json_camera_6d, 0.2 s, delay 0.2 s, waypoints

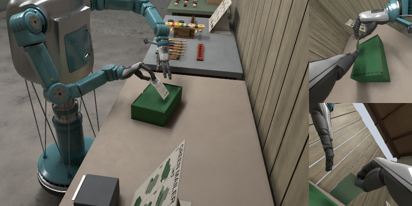R -10 -113 1316, 82 57 -7, 41 -67 -62, 0, tips 16 43 123, 23 52 125, 5 53 125. L 43 -157 1485, -2 87 49, -23 -48 85, 30, tips 56 -103 75, 27 -143 97, 4 -153 102. Base. Camera 777, 3 -85 -53
{"right": {"position": [-0.010, -0.113, 1.316], "rotation": [0.405, -0.477, 0.780, 0.412, -0.666, -0.621], "gripper": 0.000, "thumb": [0.016, 0.043, 0.123], "index": [0.023, 0.052, 0.125], "middle": [0.005, 0.053, 0.125]}, "left": {"position": [0.043, -0.157, 1.485], "rotation": [-0.974, 0.097, -0.204, -0.225, -0.479, 0.848], "gripper": 0.030, "thumb": [0.056, -0.103, 0.075], "index": [0.027, -0.143, 0.097], "middle": [0.004, -0.153, 0.102]}, "base": [0.000, 0.000, 0.000]}

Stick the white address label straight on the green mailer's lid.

{"right": {"position": [-0.007, -0.114, 1.321], "rotation": [0.392, -0.482, 0.784, 0.416, -0.667, -0.618], "gripper": 0.000, "thumb": [0.019, 0.064, 0.113], "index": [0.019, 0.034, 0.115], "middle": [0.005, 0.042, 0.119]}, "left": {"position": [0.043, -0.157, 1.485], "rotation": [-0.972, 0.101, -0.210, -0.233, -0.474, 0.849], "gripper": 0.030, "thumb": [0.056, -0.104, 0.075], "index": [0.027, -0.142, 0.098], "middle": [0.005, -0.153, 0.102]}, "base": [0.000, -0.001, 0.000]}
